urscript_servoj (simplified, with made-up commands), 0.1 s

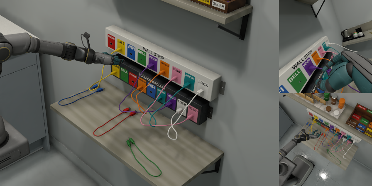R joints 54 15 50 109 70 -39 11, 602 -162 321, 93 0 -36, 0 -100 0, 13, tips 13 21 104, 13 58 105, 5 37 62. Torso joints 574. Base. Camera -403 -1266 1139, 60 58 -55, 71 -70 3
servoj([0.9472, 0.2578, 0.8809, 1.8979, 1.2148, -0.6751, 0.1849])
rq_move(213)
set_thumb([0.013, 0.021, 0.104])
set_index([0.013, 0.058, 0.105])
set_middle([0.005, 0.037, 0.062])
set_torso([0.574])
set_base([0.000, 0.000, 0.0000])

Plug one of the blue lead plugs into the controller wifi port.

servoj([0.8085, 0.2305, 0.9457, 1.9122, 1.4196, -0.8455, 0.0539])
rq_move(214)
set_thumb([0.013, 0.020, 0.104])
set_index([0.013, 0.058, 0.106])
set_middle([0.005, 0.037, 0.063])
